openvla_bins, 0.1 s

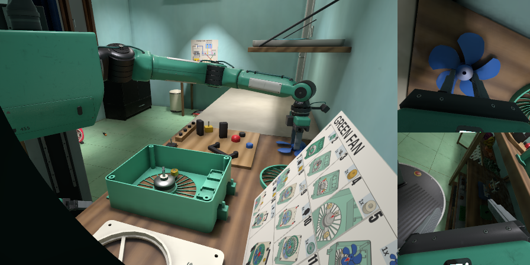R -356 253 684, 53 29 80, 78 -53 -33, 110. L 379 45 872, 1 93 36, -15 36 -92, 39. Base. Camera 1153, -1 -93 -37

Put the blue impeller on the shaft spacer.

128 128 128 128 128 128 255 119 124 121 128 129 128 1 128 128 128
